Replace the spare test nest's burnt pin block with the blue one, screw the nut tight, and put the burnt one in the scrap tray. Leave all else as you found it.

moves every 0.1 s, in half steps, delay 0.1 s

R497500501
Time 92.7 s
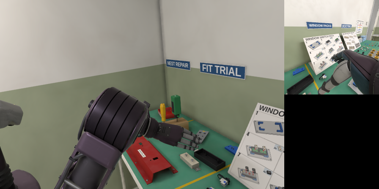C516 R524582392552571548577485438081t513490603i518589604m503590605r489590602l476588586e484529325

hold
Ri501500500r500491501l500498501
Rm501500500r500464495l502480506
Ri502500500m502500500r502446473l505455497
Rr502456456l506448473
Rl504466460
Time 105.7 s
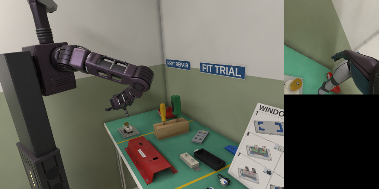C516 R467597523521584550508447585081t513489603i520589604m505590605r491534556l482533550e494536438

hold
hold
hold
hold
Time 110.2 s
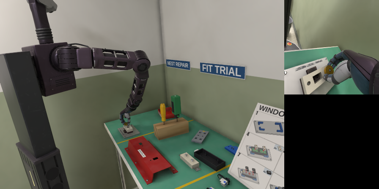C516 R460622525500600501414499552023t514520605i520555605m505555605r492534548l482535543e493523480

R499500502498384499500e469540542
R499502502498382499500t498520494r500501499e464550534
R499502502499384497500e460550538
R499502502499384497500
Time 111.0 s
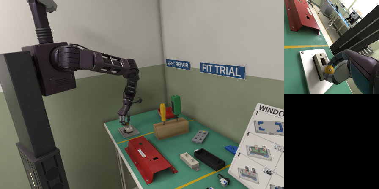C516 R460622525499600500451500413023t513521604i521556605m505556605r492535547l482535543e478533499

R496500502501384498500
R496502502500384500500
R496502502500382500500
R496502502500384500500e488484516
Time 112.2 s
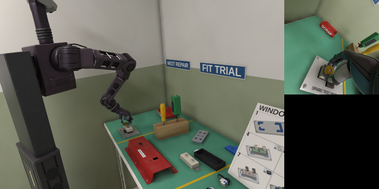C516 R461622525500600500598500521022t512521604i521555605m505556605r492535547l482535543e474526506

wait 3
R497500501500500500500
hold
R497500501
hold
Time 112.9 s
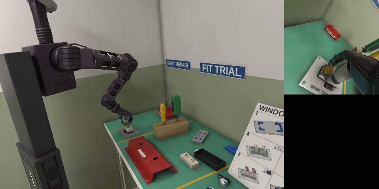C516 R461622525500600500596500529023t513521604i520556606m505556605r491536547l482535543e477527504

Rt501512497i499494498m500494498
R497502501500502500500t500502500i500499500m500499500
R497502498500514500500t500498500i500502500m500502500
R497502498500538500500t500496500i500504500m500504500
R498502499499568502500t500493500i500509500m500507500r500499501l500500501e488520504
R499500502499596502500i500509500m500507500l500500502e478512517
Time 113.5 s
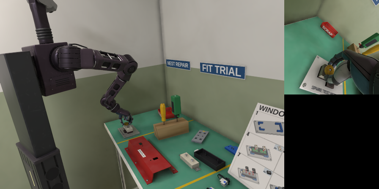C516 R460622525500600500599500512029t512518605i520559606m505560605r491536547l482535543e476528504

R497500501500612500500t500497500i500505500m500504500r500498505l500499503e473504524
R497498501498618499500r500499504l500499503e476506520
R497498501498618499500i500499500e485508509
R497498501500618500500r500500502l501498503e496510500
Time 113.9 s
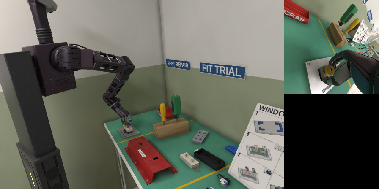C516 R460622525500600500580500439039t512514605i520566606m505565605r491534551l481534546e472530507

R498500499500618500500e503514492
R498500499499618502500r500500502l501499502
R498498499499618502500l501500502
R498500499500618500500r500500502
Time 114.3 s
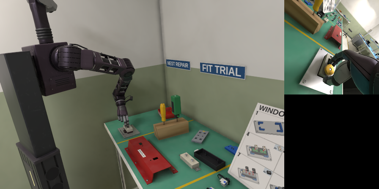C516 R460623525500600500509500400039t512514605i520565606m505565605r491534553l482532549e472533506

R500500500500618500500l500500501
R500500500500616500500r500500502e541508446
R498500499502618501500
R498498499502618501500
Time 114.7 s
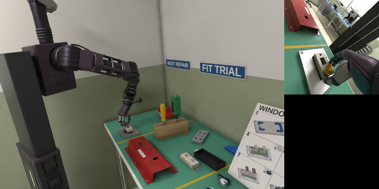C516 R460623525500600500432500427039t512514605i520565606m505565605r491534555l482532550e479537497

R499498497500616500500
R498498499500616500500
R497500498502618501500e543486416
R497500498502618501500
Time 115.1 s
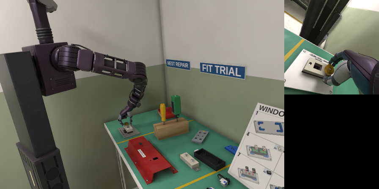C516 R461623525500600499400500501039t512514605i520565606m505565605r491534556l482532550e489536481

R497498498503616499500
R493498500503612499500
R490496501503602502500
R494496501503578502500e499450544
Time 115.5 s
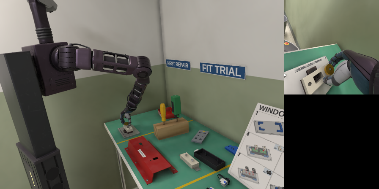C516 R460623525500600500432500573039t512514605i520565606m505565605r491534556l482532550e495529471

R500496500500558500500e499480516
R500500496498548499500e501504494
R499500494498544499500
R497500498501548498500e502520482
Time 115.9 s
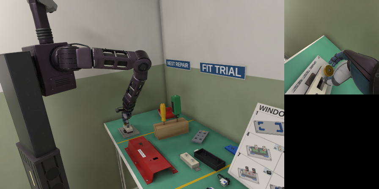C516 R461622525499600500468500595039t512514605i520565606m505565605r491534556l482532550e494523477

R496500502501570498500e502544463
R496500502500596500500e494580442
R498500499500614500500e480600445
R500500496498618499500
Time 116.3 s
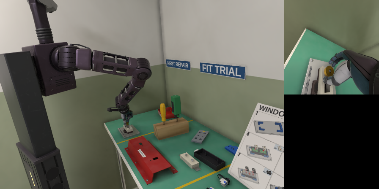C516 R460622526500600500521500598039t512514605i520565606m505565605r491534556l482532550e494531470

R499500497500604500500
R496500502501582498500e471538536
R498500503501550498500e483508542
R498498503501520498500
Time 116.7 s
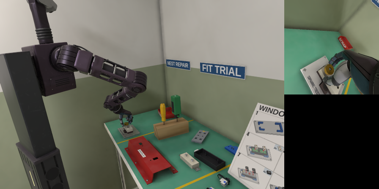C516 R460623525500600499577501564039t512514605i520565606m505565605r491534556l482532550e488546469

R498498503
hold
hold
Rt500511500i500489500m500489500
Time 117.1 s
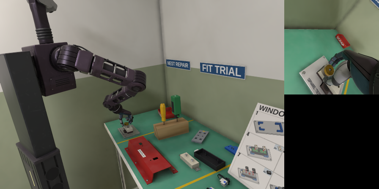C516 R460622525500600500580500560039t512514605i520565606m505565605r491534556l482532550e487546473

Rt500512500i500487500m500488500
Rt500512500i500491500m500489500
Rt501505499i499498499m500499499r500500499
Rt501512496i499496498m500497497r500500497l501501498
Rt502518494i498492497m500494496
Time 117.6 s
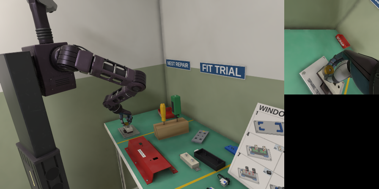C516 R460622525500600500580500561024t512520606i520557606m505557606r491534556l482532550e487546473

R497500501500488500500
R499498502500462500500t502518494i499490497m500491497r500500498l500500498
R499498502500430500500t501518495r500500498
R499498502501404498500r500500498l500500498
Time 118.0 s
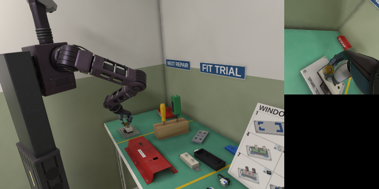C516 R460623525500600500572500569023t513522604i520557605m505557605r491534553l482533548e488544472

R499498502502388501500r500500498l501501498e533436478
R499498502500382500500
R499498502500380500500r500500498l500501498
R496498502500380500500
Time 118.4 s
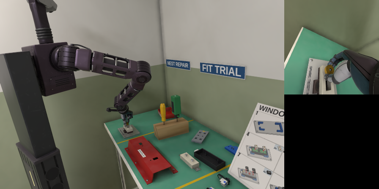C516 R460623525500600500508500600022t513521604i520556605m505556605r492534550l482534545e494533468

R498496503500382500500r500501498l500500498
R499498502499380502500
R496498502499380502500e483494550
R496496502500380500500e479518541
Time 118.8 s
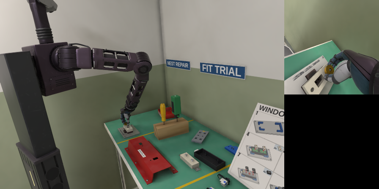C516 R460623525500600501431500573022t513521605i521556605m505556605r492535548l482534543e494524476

R496498502500380500500m500493498r500501499l500501500e473538540
R497498501498382499500e467546541
R497498501499382497500
R497498501499380497500
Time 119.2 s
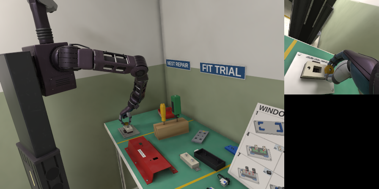C516 R460622525499600500400499498022t513521605i521556605m506556605r492536547l482535543e489530484

R496498502498382499500
R496498502498380499500
R497498501500380500500
R497498501501380498500
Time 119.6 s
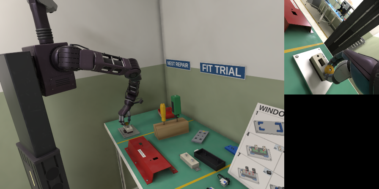C516 R460622525500600500434500425022t513521605i521556605m506556605r492536547l482535543e479533498

R496498502501380498500
R496498502501380498500
R497498501498382499500
R497498501498382499500e484484518
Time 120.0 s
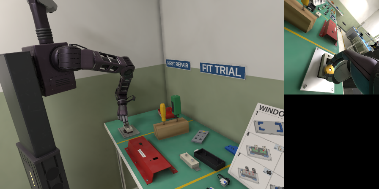C516 R460622525500600500512500401022t513522605i521556605m506557606r492536547l482535543e471530507

R497498501500382500500e497490505
R497498501502382501500e504488500
R497498501501382498500e509486496
R497498501501382498500e514488492
